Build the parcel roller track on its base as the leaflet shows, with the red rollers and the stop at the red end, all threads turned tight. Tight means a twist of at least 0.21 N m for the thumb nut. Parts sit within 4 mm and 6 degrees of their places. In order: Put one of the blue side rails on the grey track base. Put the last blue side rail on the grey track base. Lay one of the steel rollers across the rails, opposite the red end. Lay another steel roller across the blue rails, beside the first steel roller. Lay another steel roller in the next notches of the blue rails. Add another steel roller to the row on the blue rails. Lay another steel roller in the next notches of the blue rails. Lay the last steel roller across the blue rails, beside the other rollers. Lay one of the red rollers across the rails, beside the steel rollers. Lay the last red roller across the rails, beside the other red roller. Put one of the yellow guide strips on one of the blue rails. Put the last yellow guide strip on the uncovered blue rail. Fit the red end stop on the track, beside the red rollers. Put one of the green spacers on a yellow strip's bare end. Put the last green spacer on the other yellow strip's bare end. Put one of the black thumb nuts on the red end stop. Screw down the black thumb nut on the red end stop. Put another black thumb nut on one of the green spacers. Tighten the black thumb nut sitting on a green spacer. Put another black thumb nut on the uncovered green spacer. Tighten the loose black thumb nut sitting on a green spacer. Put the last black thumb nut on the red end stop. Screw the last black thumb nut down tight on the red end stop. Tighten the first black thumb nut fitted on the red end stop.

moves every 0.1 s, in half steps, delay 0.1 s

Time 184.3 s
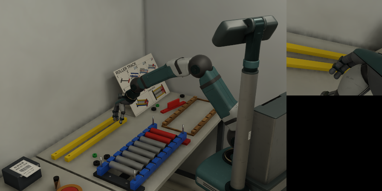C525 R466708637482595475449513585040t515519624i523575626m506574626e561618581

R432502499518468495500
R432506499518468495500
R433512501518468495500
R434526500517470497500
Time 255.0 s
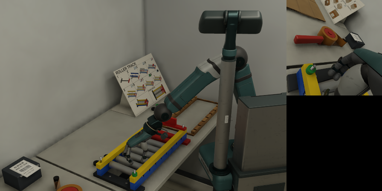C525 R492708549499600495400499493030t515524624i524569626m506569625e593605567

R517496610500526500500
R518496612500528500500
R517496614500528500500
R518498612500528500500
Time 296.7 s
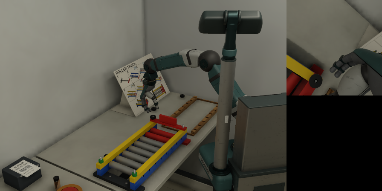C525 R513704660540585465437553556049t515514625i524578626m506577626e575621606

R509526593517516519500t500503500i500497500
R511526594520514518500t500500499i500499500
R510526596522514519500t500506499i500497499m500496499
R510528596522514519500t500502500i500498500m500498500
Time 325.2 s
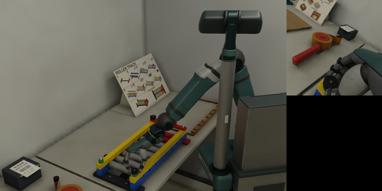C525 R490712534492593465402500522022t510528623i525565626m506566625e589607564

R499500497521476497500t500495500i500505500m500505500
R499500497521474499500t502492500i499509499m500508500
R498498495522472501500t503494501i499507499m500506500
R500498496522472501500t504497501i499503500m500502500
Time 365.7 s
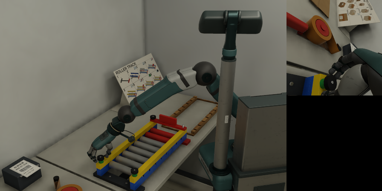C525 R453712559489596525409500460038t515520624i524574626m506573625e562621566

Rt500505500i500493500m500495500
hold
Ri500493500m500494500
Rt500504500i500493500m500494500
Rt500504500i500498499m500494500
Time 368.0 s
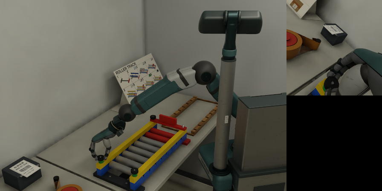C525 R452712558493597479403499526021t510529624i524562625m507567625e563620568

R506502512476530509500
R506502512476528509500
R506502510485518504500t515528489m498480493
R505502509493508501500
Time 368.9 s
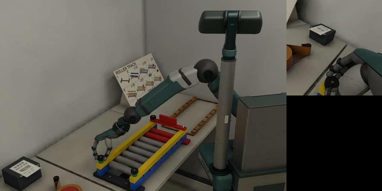C525 R452712558482592465410499544021t511530623i526563626m506568625e565619569

R500498504514484493500t499497500i499503500m501504500
R498498504519478492500t499495500i500505500m500505500
R497498501521476492500t502492500i499511499m500508500
R499500497520474494500t503493501i498510499m500504500
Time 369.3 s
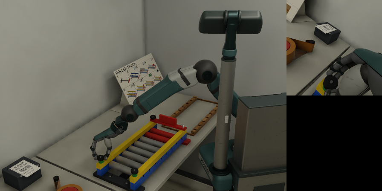C525 R452712559490596474406500533028t510526624i526567626m506572625e563620569

R500500496520472496500t504496501i497506499m500499500
R500498496520472496500i498500500
R499498497521472499500
R499500497521472499500
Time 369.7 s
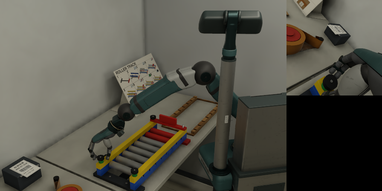C525 R453712559498599488401500513040t514520625i524575625m506574626e562621568

R500498496520472500500t501500500i500499500
R500498496520474500500
R502500496519474502500
R502502496519472502500
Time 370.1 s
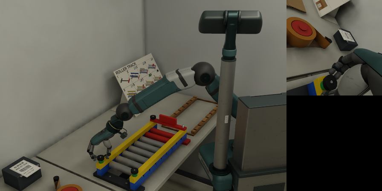C525 R452712559499600503400500492038t515520625i524574625m506573626e561621567

R502500496521472503500
R502500496520472505500
R503500495519474507500
R503500495516476508500
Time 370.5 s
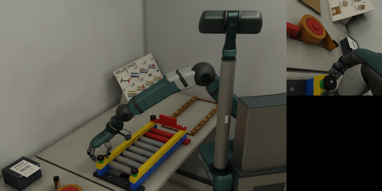C525 R452712559494598518404500470038t515520625i524573625m506573626e562621566

R501500498511484505500
R502500501
R500500500500500500500
R500498500
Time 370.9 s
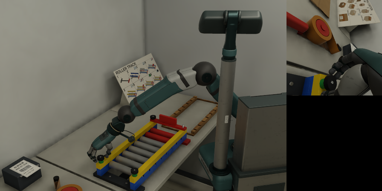C525 R453712559488596525409500459038t515520625i524573625m506573626e562621566

hold
hold
Rt500506500i500495500m500494500
hold
Ri500495500m500494500
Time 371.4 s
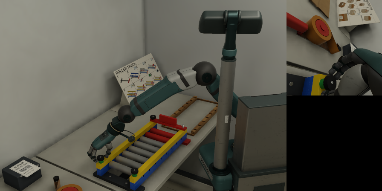C525 R453712559489596525409500459033t515523625i524571625m506570626e562621566

Rt500505500i500495500m500494500
Rt500505500i500495500m500499500
Rt500501500i500499500m500498499
Rt501512497i499494498m500493497
Rt502522492i498489496m500488495
hold
Rt502522493i499488497m500488496
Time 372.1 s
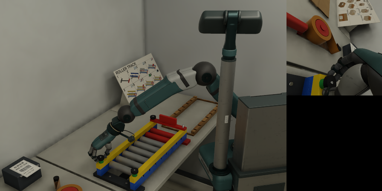C525 R452712559489596525409500460023t515528624i524567625m506566625e562621566

R500500500495506497500
R499498502487518494500
R499498502481526493500t503525492i498487497m499487495
R500498504478530494500t504528490i497486496m499485494
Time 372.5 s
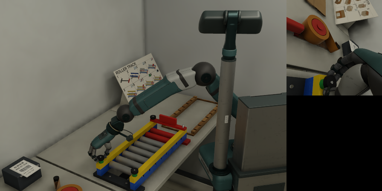C525 R452712559493598519405500468023t514528624i525566625m507566625e562621566

R500498504478530494500t506531488i497485495m499484493
R500500504480530495500
R499500506479530497500t510530488
R501498507478530499500
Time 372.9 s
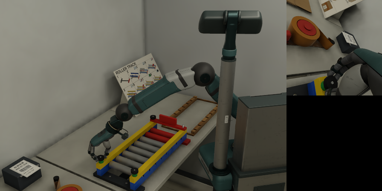C525 R452712558499600504401500490021t509529624i524564625m507566625e561622567

R501500507478532500500
R501500507478532500500t515530488m498483493
R503500508478530500500
R502500510479530503500t519530488m498482493
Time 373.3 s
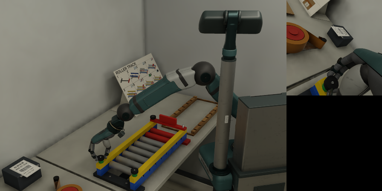C525 R452712558498599488401499512020t505530623i524563625m507567625e562621568

R502500510478532505500
R504500511475532506500t522529488
R505502509477530507500
R505502509476530509500t523529488m498480492
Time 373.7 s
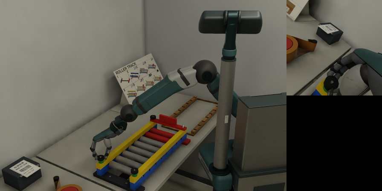C525 R452712559489596473406499534020t505531622i525564625m507568625e563620568

R503502508481524507500t524529488i497485494
R501502507489512504500
hold
hold
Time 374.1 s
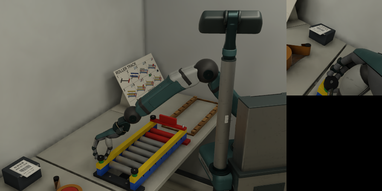C525 R453712559482592465411499545020t505531622i525565626m506568626e565619569

Rt514523493i497488496m500484495
Rt507507499i499496499m500494499
Rt500499500i500501500m500501500
Rt501497500i500503500m499503500
Rt501495500i500505500m499505500
Rt507488501i500510499m500509499
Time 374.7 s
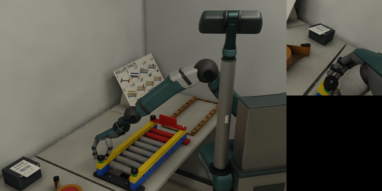C525 R453712559482592465411500545025t504529622i526567626m505571626e565619569

Rt510488502i499509499m501505499
Rt509493502i498505500m501501500
R502496501500500500500i498500500m501498500
R499478502t502501500
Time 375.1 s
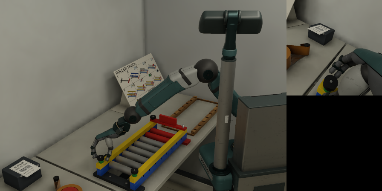C525 R453712559481592464411500546043t513518624i524576625m506576626e565619569

R496460505504496500500
R488462512512488497500t501501500
R477472520520482496500
R473480525522478495500
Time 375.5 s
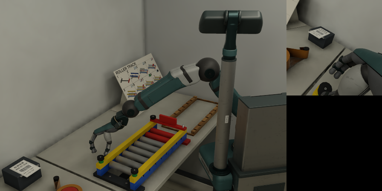C525 R451705561485594469408498540041t515519624i524575625m507575626e566618569

R473484525523476493500
R472486527523476493500
R470488526523476493500
R473488525522476495500
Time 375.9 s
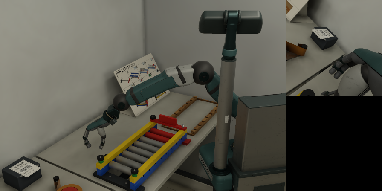C525 R445702568494599485403498523040t515519624i524575625m507575626e561621571

R475488524521476497500
R480490519518480495500
R484494515512486497500
hold
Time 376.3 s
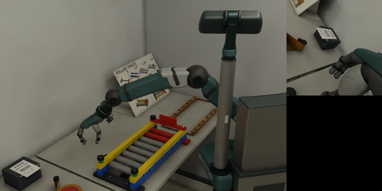C525 R440700573499600498400500506040t515519624i524575625m507575626e556626572

R498498504503498499500
hold
R500500500500500500500
hold
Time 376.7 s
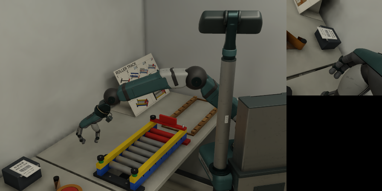C525 R439699574500600500400500504040t515519624i524575625m507575626e555627572

hold
B500500498
B500500493
B500500485
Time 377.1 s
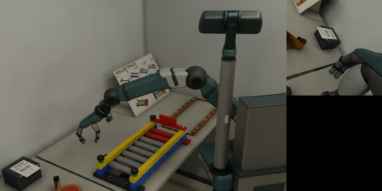C525 R439699574500600500400500504040t515519624i524575625m507575626e555627572

B501500476
R501500503 B501500468
B500500460
B500500454
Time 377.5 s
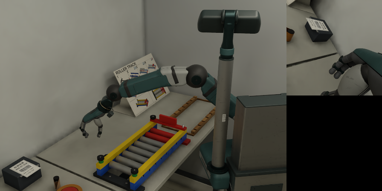C525 R442699589500600500401500513040t515519624i524575625m507575626e556627577

B500500449
R501500503 B501500442
B501500436
B501500432
